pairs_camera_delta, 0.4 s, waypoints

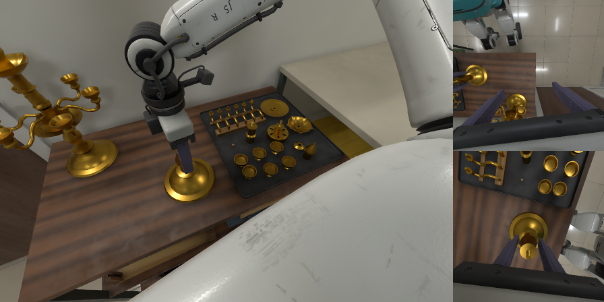R -108 21 459, -1 62 78, 47 69 -55, 53. L -422 9 186, 0 62 78, -85 42 -33, 128. Base. Head -32 52. Camera 475, 0 -62 -78

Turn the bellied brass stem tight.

R: position x=+0 y=+0 z=+0 rotation rx=+0.0 ry=-15.4 rz=-19.5 | L: position x=+0 y=+0 z=+0 | base forward=+0 left=+0 turn_left=+0.0 | head pan=+0.1 tilt=+0.0
